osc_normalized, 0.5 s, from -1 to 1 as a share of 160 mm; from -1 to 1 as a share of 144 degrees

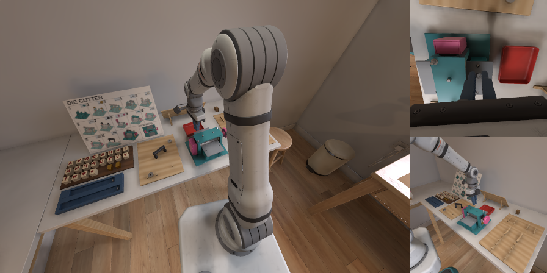R 524 80 138, 0 1 -100, 94 34 0, 10. Base. Camera 0 135 657, 65 -13 -75, -19 -98 0

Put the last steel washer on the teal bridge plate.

[-0.061, -0.619, 0.103, 0.000, 0.000, 0.000, 0.86, 0.000, 0.000, 0.000]
